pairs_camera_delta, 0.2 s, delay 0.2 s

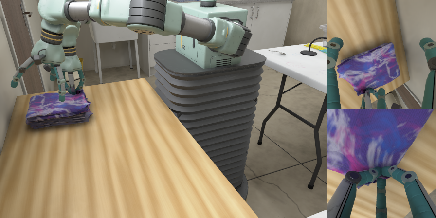R -368 -73 1051, -1 92 40, -30 -39 87, 2, tips 0 -7 146, 7 4 146, -11 6 144. L -383 -74 824, -33 85 40, -80 -3 -60, 142, tips 0 82 146, 71 -41 147, -71 -41 146. Base. Camera 509, 0 -87 -49

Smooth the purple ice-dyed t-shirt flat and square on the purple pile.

R: position x=+0 y=-3 z=-2 grip=-2 thumb thumb_x=+0 thumb_y=+2 thumb_z=-1 index index_x=-3 index_y=-2 index_z=-1 middle middle_x=+13 middle_y=-7 middle_z=-5 | L: position x=+0 y=+0 z=+0 thumb thumb_x=+0 thumb_y=+0 thumb_z=+0 index index_x=+0 index_y=+0 index_z=+0 middle middle_x=+0 middle_y=+0 middle_z=+0 | base forward=+0 left=+0 turn_left=+0.0
